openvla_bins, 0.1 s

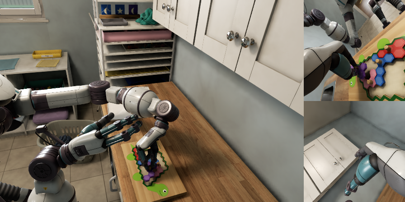R -95 55 640, 67 -52 53, 63 3 -77, 119, tips 21 -14 152, 30 130 154, 6 130 155. L -10 282 916, 12 98 13, 85 -17 50, 0, tips 21 -43 153, 24 -71 155, 9 -56 78. Camera 803, 5 -84 -53

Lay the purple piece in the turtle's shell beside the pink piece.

128 128 128 128 128 128 255 128 128 128 128 128 128 128 128 128 128 130 129 128 128 128 0 128 128 128 128 128 128 128 128 128
